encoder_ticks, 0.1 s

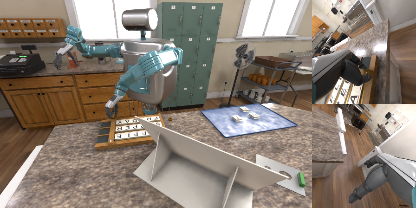R joints 68 72 -29 125 76 -97 42, 421 -342 314, 0 0 -100, 100 0 0, 96, tips 15 -12 123, 21 106 124, 4 106 125. L joints 101 13 -122 119 42 -75 120, 409 32 55, 0 1 -100, -100 3 0, 8, tips 15 -31 124, 15 -63 125, 7 -43 69. Torso joints 367. Base. Camera 864 675 542, -72 -51 -48, -57 82 -1
2817,2870,1719,3471,2909,940,2529,96,15,-12,123,21,106,124,4,106,125,3195,2198,654,3406,2531,1191,3412,8,15,-31,124,15,-63,125,7,-43,69,367,0,0,2048

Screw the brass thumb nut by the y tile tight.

2817,2869,1719,3471,2909,940,2530,96,15,-12,123,21,106,124,4,106,125,3214,2245,629,3425,2476,1307,3299,0,17,-50,117,18,-44,118,7,-43,66,367,0,0,2048
